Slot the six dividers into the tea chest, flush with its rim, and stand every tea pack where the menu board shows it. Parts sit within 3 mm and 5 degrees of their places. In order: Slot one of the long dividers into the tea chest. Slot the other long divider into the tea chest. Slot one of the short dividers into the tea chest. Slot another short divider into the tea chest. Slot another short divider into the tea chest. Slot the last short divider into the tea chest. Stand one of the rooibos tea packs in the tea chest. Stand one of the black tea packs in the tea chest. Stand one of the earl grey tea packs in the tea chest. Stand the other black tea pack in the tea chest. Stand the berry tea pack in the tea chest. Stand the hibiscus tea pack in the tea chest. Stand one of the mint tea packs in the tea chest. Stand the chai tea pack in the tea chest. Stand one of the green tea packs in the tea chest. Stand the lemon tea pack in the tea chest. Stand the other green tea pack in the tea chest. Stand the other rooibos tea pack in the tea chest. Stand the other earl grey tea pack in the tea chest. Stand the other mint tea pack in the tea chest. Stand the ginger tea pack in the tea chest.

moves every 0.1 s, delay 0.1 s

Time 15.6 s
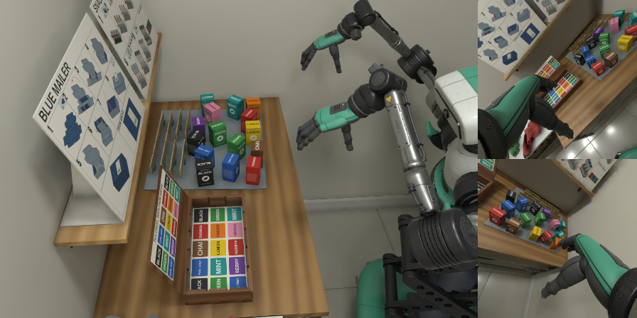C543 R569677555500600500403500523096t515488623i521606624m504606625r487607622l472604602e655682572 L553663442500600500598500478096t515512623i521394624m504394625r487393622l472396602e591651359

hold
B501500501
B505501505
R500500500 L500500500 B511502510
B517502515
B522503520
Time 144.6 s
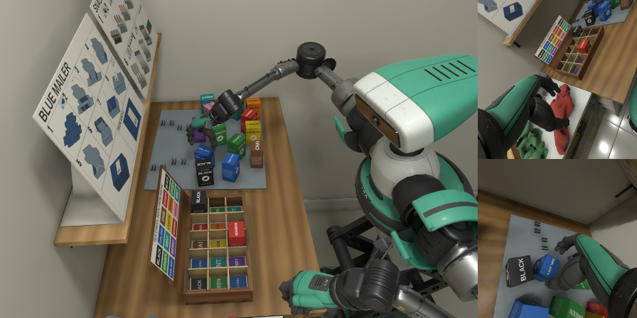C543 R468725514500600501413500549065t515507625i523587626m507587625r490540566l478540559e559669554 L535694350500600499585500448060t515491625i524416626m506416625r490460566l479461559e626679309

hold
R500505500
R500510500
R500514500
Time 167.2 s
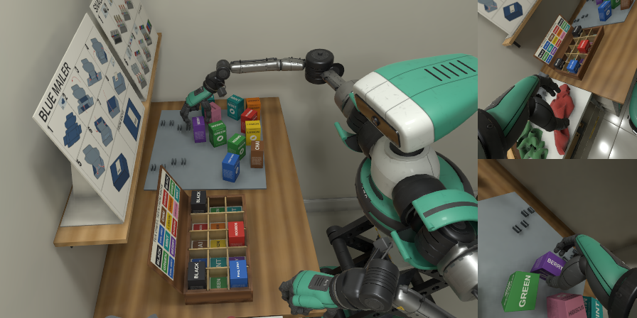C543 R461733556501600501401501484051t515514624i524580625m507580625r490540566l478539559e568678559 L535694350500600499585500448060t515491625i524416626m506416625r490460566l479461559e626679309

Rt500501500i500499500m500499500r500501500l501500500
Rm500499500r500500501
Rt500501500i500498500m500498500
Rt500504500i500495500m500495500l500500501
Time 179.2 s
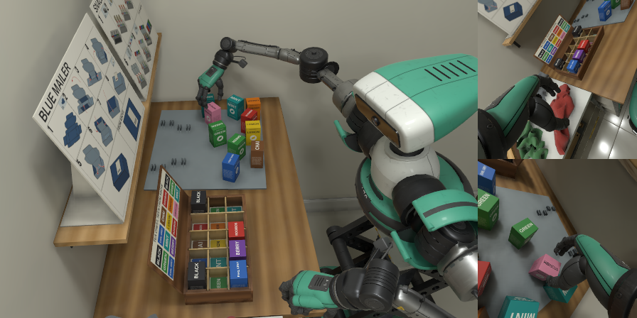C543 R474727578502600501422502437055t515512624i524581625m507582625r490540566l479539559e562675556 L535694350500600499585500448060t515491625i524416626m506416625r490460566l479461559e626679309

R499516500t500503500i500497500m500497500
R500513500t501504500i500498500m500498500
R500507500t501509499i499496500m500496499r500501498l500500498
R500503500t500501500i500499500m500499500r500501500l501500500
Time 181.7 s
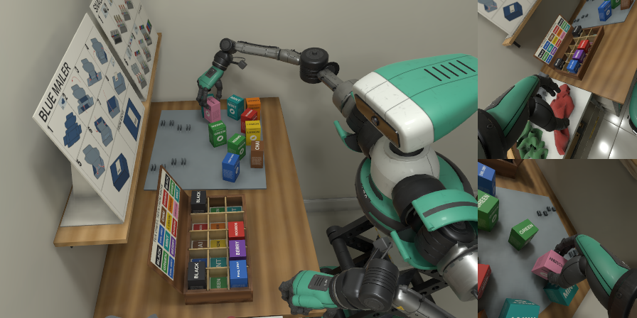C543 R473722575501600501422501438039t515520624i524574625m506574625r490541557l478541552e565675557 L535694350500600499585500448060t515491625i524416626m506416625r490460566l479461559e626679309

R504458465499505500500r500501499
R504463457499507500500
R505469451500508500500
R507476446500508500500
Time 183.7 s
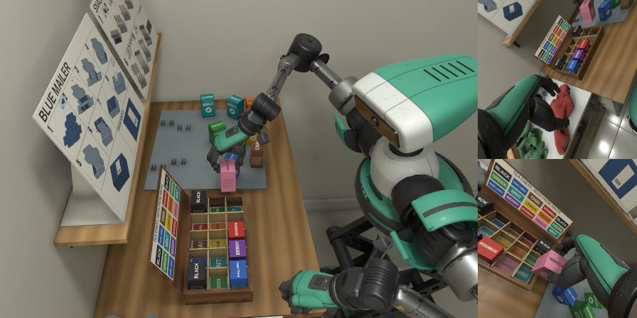C543 R492705458498600500400498495039t515520624i524574625m506574625r490542556l478541551e547654541 L535694350500600499585500448060t515491625i524416626m506416625r490460566l479461559e626679309

R509505455e476482463
R506506468e484487472
R505506481e489497482
R503504491e494501492
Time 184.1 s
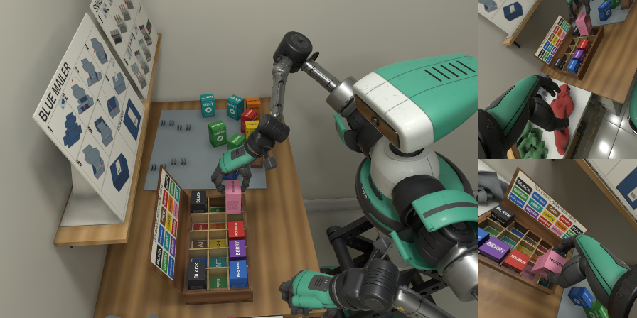C543 R495708443499600500400499495039t515520625i524574625m506574625r490543556l478541551e539649528 L535694350500600499585500448060t515491625i524416626m506416625r490460566l479461559e626679309

hold
hold
hold
R501505501500501499500
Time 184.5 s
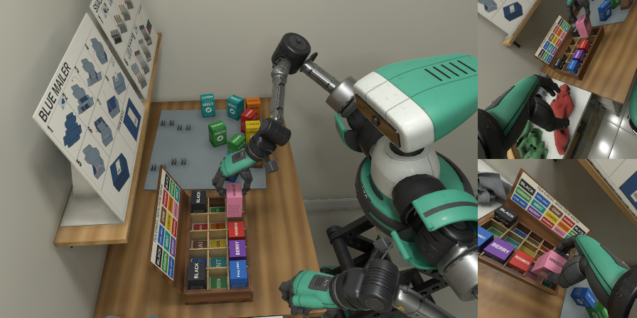C543 R495708443498600500400498495039t515520625i524574625m506574625r490543556l478541551e539649528 L535694350500600499585500448060t515491625i524416626m506416625r490460566l479461559e626679309

R502510501501502498500
R501518501
R500523500
R501520500
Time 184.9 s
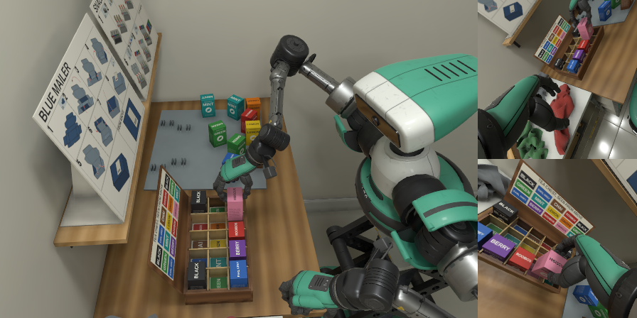C543 R496715443500600501400500497039t515520625i524574625m506574625r490543556l478541551e537651527 L535694350500600499585500448060t515491625i524416626m506416625r490460566l479461559e626679309

R501513500
R500509500
R500508500
R500509501
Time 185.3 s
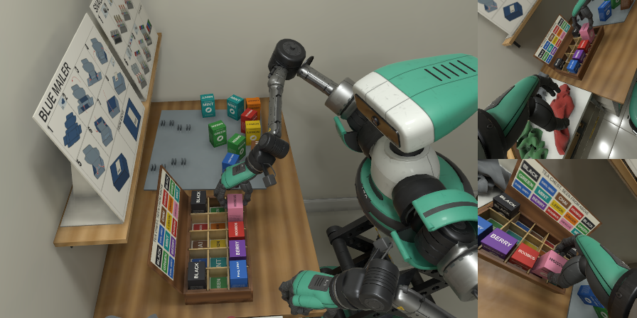C543 R496720443500600500400500497039t515520625i524574625m506574625r490543556l478541551e536653527 L535694350500600499585500448060t515491625i524416626m506416625r490460566l479461559e626679309

R500512501
R500517500e497503498
R500521500
R500519500
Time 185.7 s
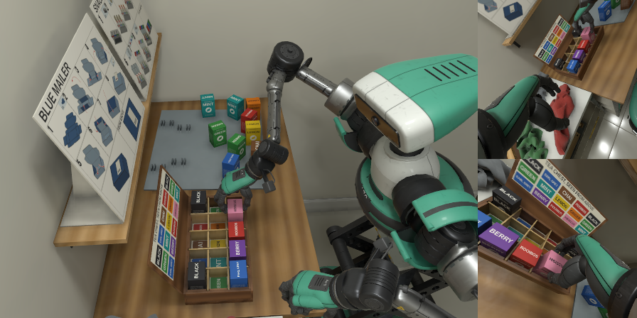C543 R496727443500600501400500497039t515520625i524574625m506574625r490543556l478541551e534655526 L535694350500600499585500448060t515491625i524416626m506416625r490460566l479461559e626679309

R501514500t500508498i500496499m500496499
R501508500t500503500i500499500m500499500
Rt500499500i500501500m500501500
Rt500499500i500501500m500501500
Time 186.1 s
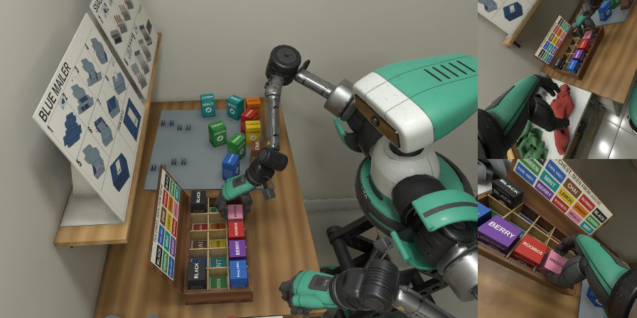C543 R496731443500600500400500497042t515518625i524575625m506576625r490543556l478541551e533657525 L535694350500600499585500448060t515491625i524416626m506416625r490460566l479461559e626679309

Rt500498500i500502500m500502500
Rt500498500i500503500m500502500
Rt500497500i500504500m500504500
Rt500497500i500502500m500502500r500498502l500499501
Rr500499504l500499503
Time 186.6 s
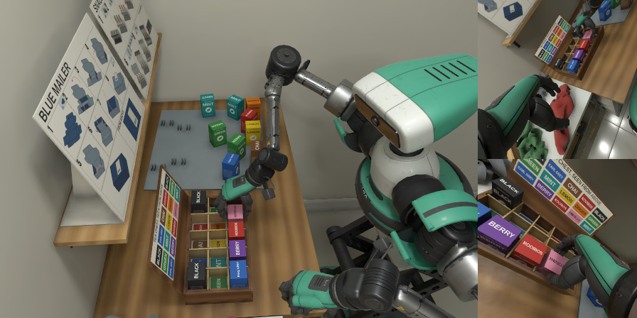C543 R496732443500600500400500497049t515515625i524579625m506579625r490542556l478541551e533657525 L535694350500600499585500448060t515491625i524416626m506416625r490460566l479461559e626679309

Rr500497505l501497504
Rr500499506l501499505
hold
Rr500500504l500500503
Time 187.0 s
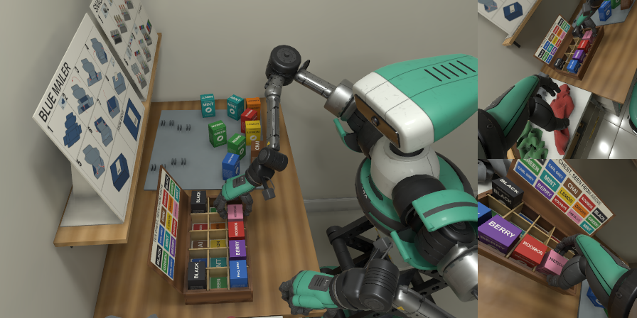C543 R496732443500600500400500497049t515514625i524579625m506579625r490540563l479539557e533657525 L535694350500600499585500448060t515491625i524416626m506416625r490460566l479461559e626679309

hold
Rr500500502l500500502
R500498500t500501500
R500492500
R500486502
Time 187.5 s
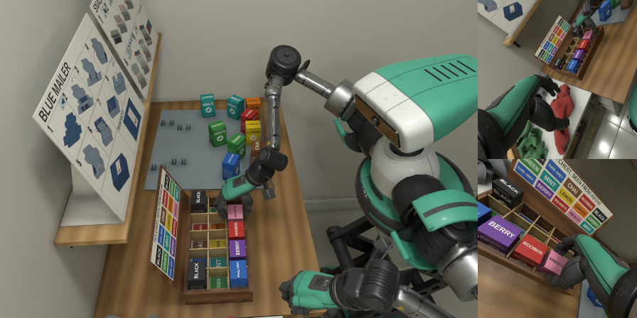C543 R496731443500600500400500497049t515514625i524579625m506579625r490540566l478539559e534657525 L535694350500600499585500448060t515491625i524416626m506416625r490460566l479461559e626679309

R499483510
R499483520t500497500i500503500m500503500e516494521
R498485535
R497487548
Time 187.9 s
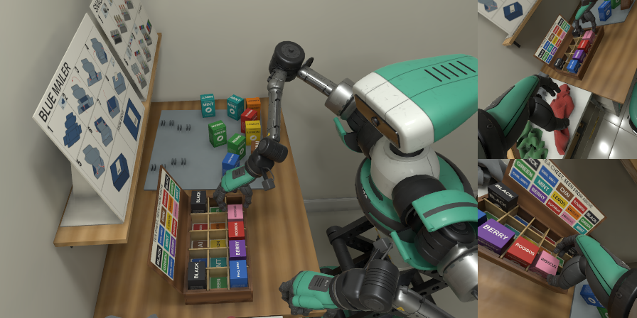C543 R495724449500600500400500497051t515514625i524580625m506580625r490540566l478539559e540656534 L535694350500600500585500448060t515491625i524416626m506416625r490460566l479461559e626679309

R497491557500498499500
R498494560500496499500
R499496561501494499500e552531541
R500498561501491499500e555534533
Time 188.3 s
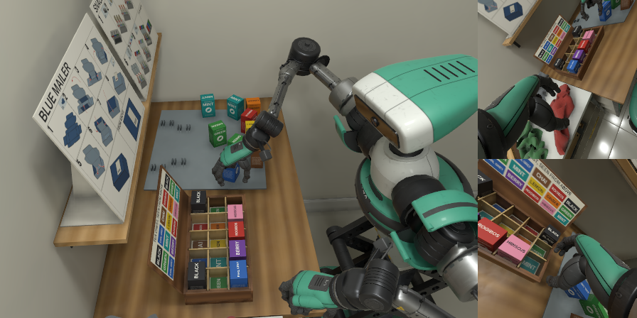C543 R494721473501600500400501493054t514512625i524581625m506582625r490540566l478539559e560667554 L535694350500600500585500448060t515491625i524416626m506416625r490460566l479461559e626679309

R500500560501488498500
R500501561501487498500
R501502562501486497500
R501502561502486497500
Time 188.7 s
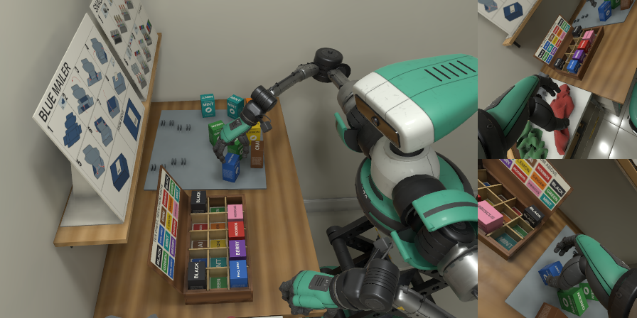C543 R495721499504600501403504476054t514512625i524581625m506582625r490540566l478539559e582683562 L535694350500600500585500448060t515491625i524416626m506416625r490460566l479461559e626679309

R501502560502485498500
R501503560502484498500e520517500
R500503561502484498500e510512499
R499502561502484497500e501506499
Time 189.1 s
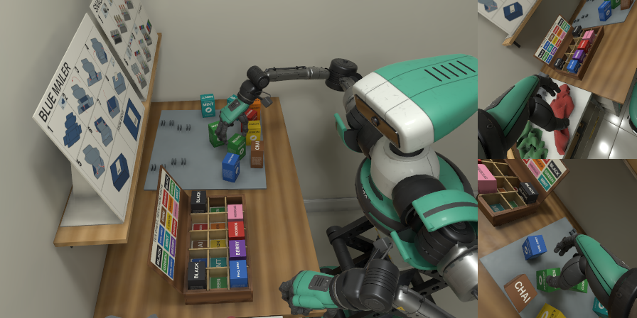C543 R496722526507600504411508455054t514512625i524581625m506582625r490540566l478539559e591690562 L535694350500600500585500448060t515491625i524416626m506416625r490460566l479461559e626679309

R498501561502484497500
R498500560503484498500
R499500560503485498500
R499499560503486499500
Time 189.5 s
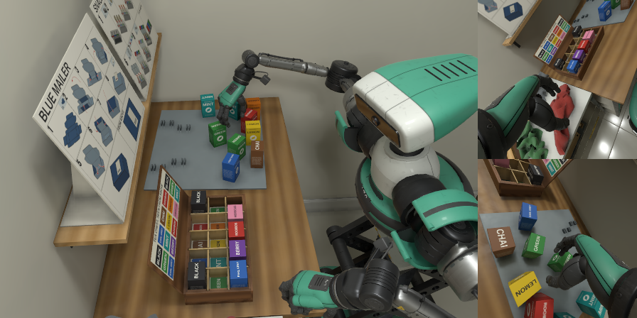C543 R495723552510599508424513436054t514512625i524581625m506582625r490540566l478539559e588688562 L535694350500600499585500448060t515491625i524416626m506416625r490460566l479461559e626679309

R500499561502488499500
R501500560502489499500
R501501555502492499500
R502503548502494499500
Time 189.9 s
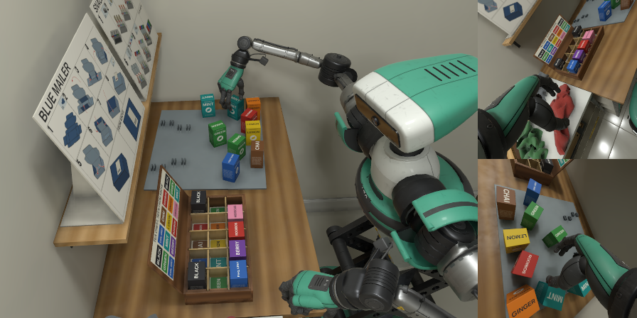C543 R496722578510599511437515424054t514512625i524581625m506582625r490540566l478539559e578680562 L535694350500600499585500448060t515491625i524416626m506416625r490460566l479461559e626679309

R502505534
R501507521
R500505510
hold
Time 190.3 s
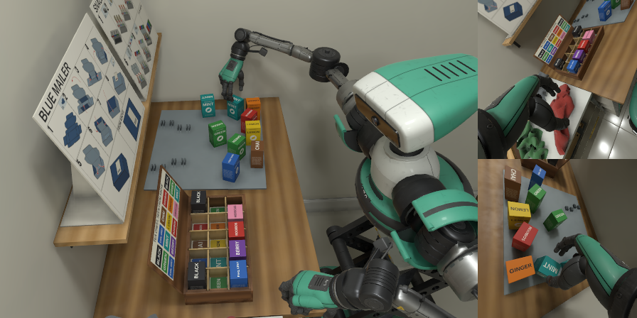C543 R497725590510599513440516422054t514512625i524581625m506582625r490540566l478539559e572676560 L535694350500600499585500448060t515491625i524416626m506416625r490460566l479461559e626679309

hold
hold
R500506500
R499513501501500499500
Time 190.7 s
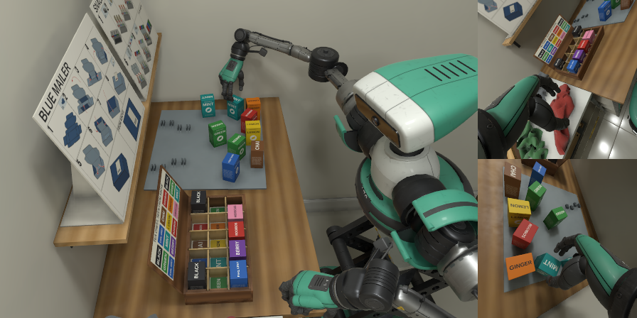C543 R496726591510599513439517422054t514512625i524581625m506582625r490540566l478539559e572676560 L535694350500600499585500448060t515491625i524416626m506416625r490460566l479461559e626679309

R499517501
R500517500500500500500t501503500i500497500m500497500
R500513500t501504500i500498500m500498500
R500507500t501509499i500496500m500496499r500500498l501500498
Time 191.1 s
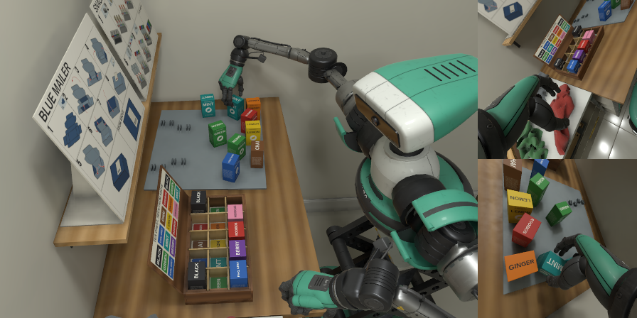C543 R496733591511598514440518422050t515514625i524580625m506580625r490540566l478539559e571677560 L535694350500600499585500448060t515491625i524416626m506416625r490460566l479461559e626679309

R500502500t500502500i500499500m500499500r500500501l501500500
Rt500499500r500500501l500500501
Rt500501500i500497500m500498500
Rt500504500i500495500m500495500
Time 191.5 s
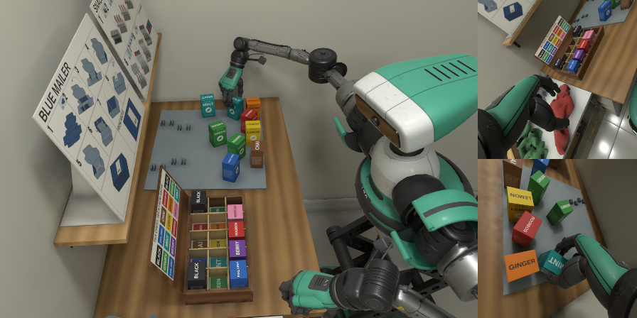C543 R496733591511598514440518422046t515517624i524578625m506578625r490540566l479539560e571677560 L535694350500600499585500448060t515491625i524416626m506416625r490460566l479461559e626679309

R500500500m500495500
Rt500499500i500501500m500495500
Rt500504500i500499500m500499500r500500499l501500499
Rt500509498i499496499m500498499r500500497l501500498
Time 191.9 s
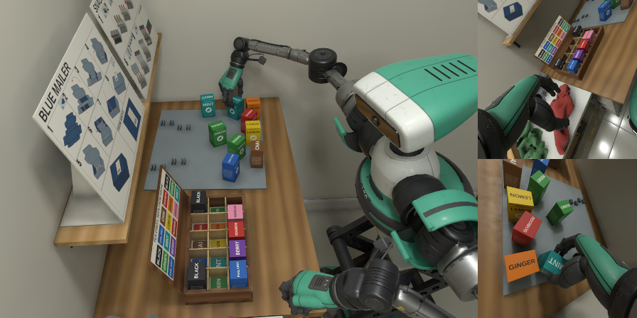C543 R496733591511598514440518422043t515517625i524576625m506575626r490540566l479539560e571677560 L535694350500600499585500448060t515491625i524416626m506416625r490460566l479461559e626679309

Rt501512498i499495499m500497499l501500497
Rr500500497
Ri500494500m500495499r500500497l501500497
Rr500500497
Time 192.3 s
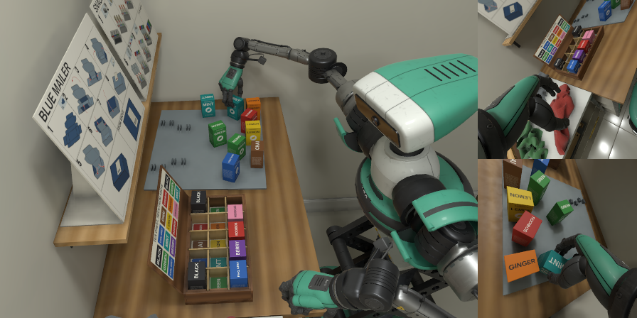C543 R496733591511598514440518422040t515520624i524575625m507575625r490540562l479539556e571677560 L535694350500600499585500448060t515491625i524416626m506416625r490460566l479461559e626679309

Rr500500497l500500498
R501499500r500500497l500500498
R500492499500499500500
R499484497500497500500r500501498l500501498
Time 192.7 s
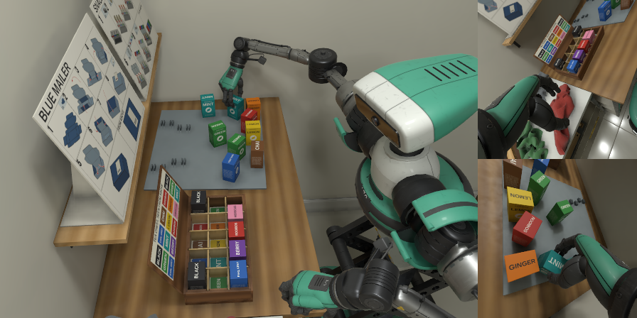C543 R496732591511598514440518422040t515520624i524575626m507575625r491540559l479539554e571677560 L535694350500600499585500448060t515491625i524416626m506416625r490460566l479461559e626679309

R495475489500493500500
R492469480500489500500
R488466468500484500500i499495499r499501498l500501499
R486466460500480499500
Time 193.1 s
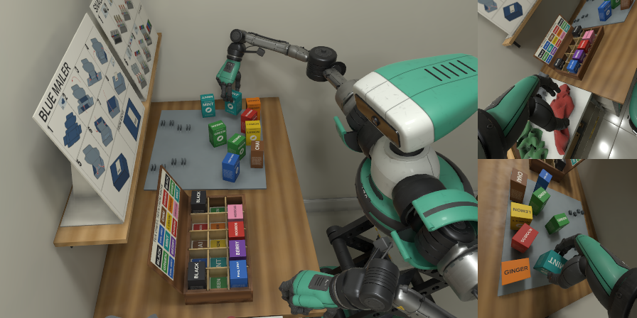C543 R493720583508598515453517413040t515520624i524575626m507575625r490541557l479541552e569674559 L535694350500600499585500448060t515491625i524416626m506416625r490460566l479461559e626679309

R488468454500477499500
R492471451500475500500r500502499l500501499
R498475449499474500500
R504478448499473499500
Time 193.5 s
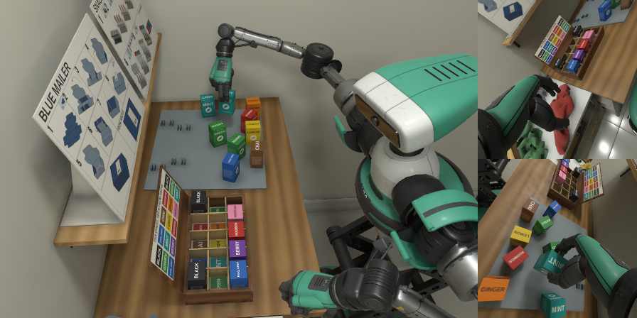C543 R489708562503598517487518402040t515520624i524575626m507575625r490543556l478542551e565671557 L535694350500600499585500448060t515491625i524416626m506416625r490460566l479461559e626679309

R509482447499471499500e498494497
R512486446499471500500e499492498
R512489446499471499500
R511491447499471499500
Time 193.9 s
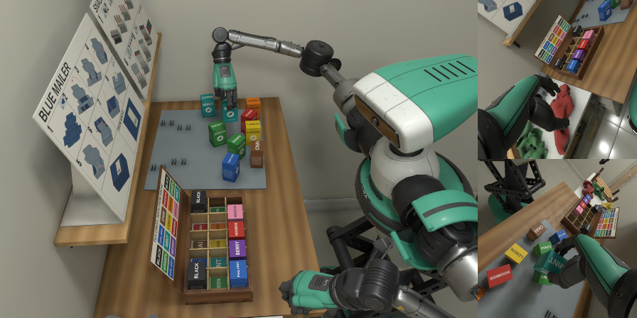C543 R493701540496598517529518406040t515520624i524575626m507575625r490543556l478542551e564668556 L535694350500600499585500448060t515491625i524416626m506416625r490460566l479461559e626679309

R508494446499471499500
R506496446499471499500
R503496445499471499500
R501497445499471499500e476483480
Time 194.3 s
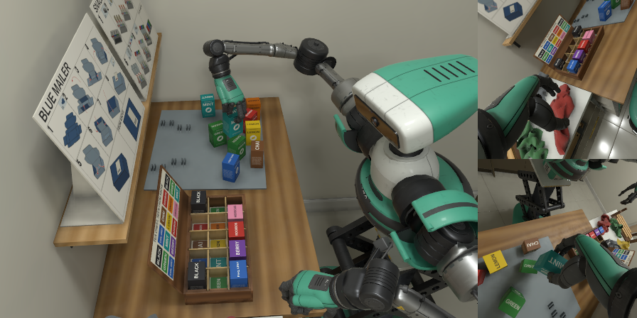C543 R495699516491599514566517427040t515520624i524575626m507575625r490543556l478542551e556664551 L535694350500600499585500448060t515491625i524416626m506416625r490460566l479461559e626679309

R500499444499471499500
R500501443499471500500
R501504443499472500500
R501505444499474499500e474489468
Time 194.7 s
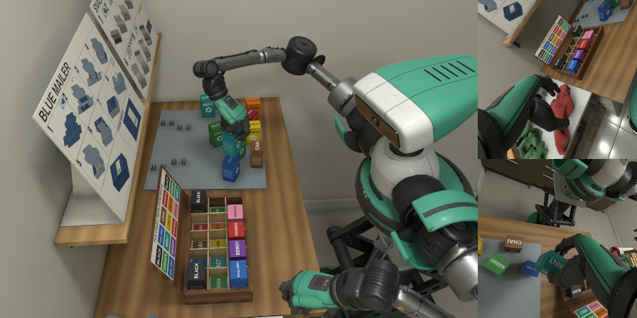C543 R495699492486599508591516461040t515520624i524575626m507575625r490543556l478542551e544658540 L535694350500600499585500448060t515491625i524416626m506416625r490460566l479461559e626679309

R501508444500476499500e474490464
R501510445500478500500e474495462
R501514451499481500500e478497464
R501515459499484500500
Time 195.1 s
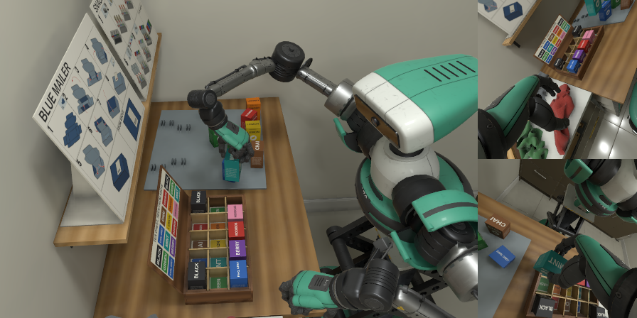C543 R495704468486599504599515493040t515520624i524575626m507575625r490543556l478542551e533655524 L535694350500600499585500448060t515491625i524416626m506416625r490460566l479461559e626679309

R502516472499489500500
R501513483499493500500
R501508493
hold
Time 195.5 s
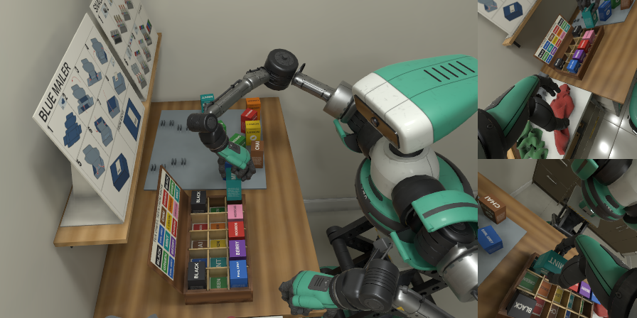C543 R495709460486599502599514505040t515520624i524575626m507575625r490543556l478542551e529656517 L535694350500600499585500448060t515491625i524416626m506416625r490460566l479461559e626679309

R500500501
hold
R500500501
R500504501500499501500
R501510501501498501500
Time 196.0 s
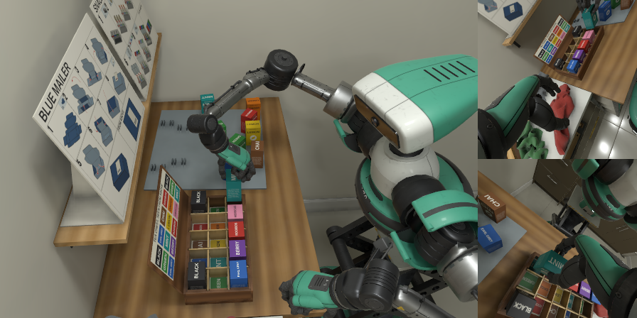C543 R495710460485599501599515505040t515520624i524575626m507575625r490543556l478542551e530657517 L535694350500600499585500448060t515491625i524416626m506416625r490460566l479461559e626679309

R501516500
R500519500
R500516500
R500512500e499501499
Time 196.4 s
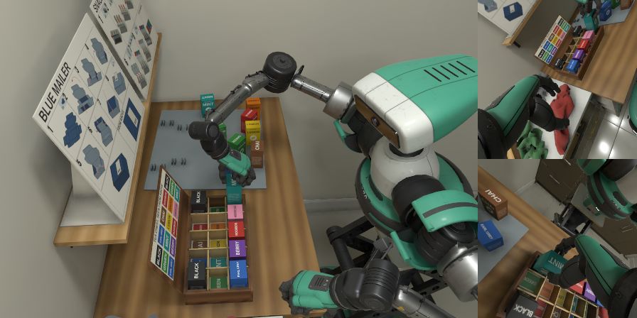C543 R495717460485599502599515507040t515520624i524575626m507575625r490543556l478542551e529660518 L535694350500600499585500448060t515491625i524416626m506416625r490460566l479461559e626679309

R500508500
R500507500
R501509500
R500512500
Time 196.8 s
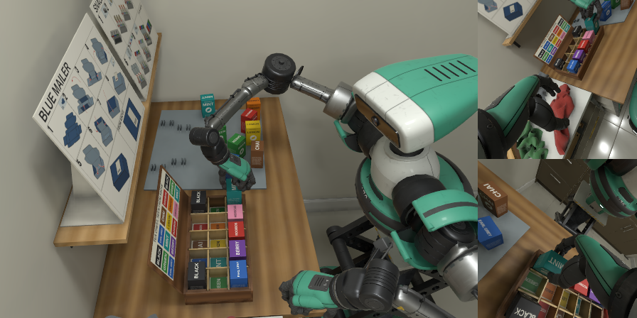C543 R495721460485599502599515507040t515520624i524575626m507575625r490543556l478542551e528660517 L535694350500600499585500448060t515491625i524416626m506416625r490460566l479461559e626679309

R500517501
R500521501
R500519500
R500515500t500507499i500496499m499496499
